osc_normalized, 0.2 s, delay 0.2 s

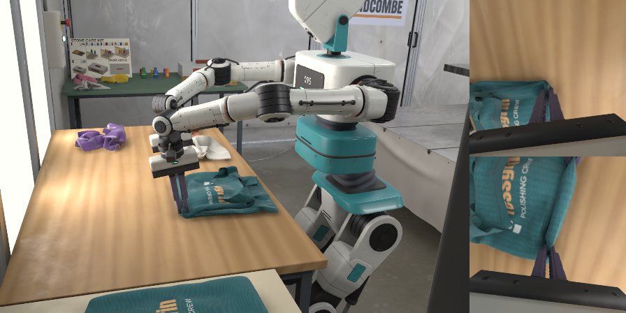R 531 -107 20, -15 0 -99, 99 1 -15, 8. L 550 98 21, -15 -1 -99, 99 1 -15, 8. Base. Camera 730 1274 606, -25 -91 -34, -96 26 3

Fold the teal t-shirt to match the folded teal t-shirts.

[-0.018, -0.004, 0.209, -0.007, -0.051, 0.000, 0.92, -0.040, -0.002, 0.203, 0.003, -0.062, 0.002, 0.92, 0.000, 0.000, 0.000]
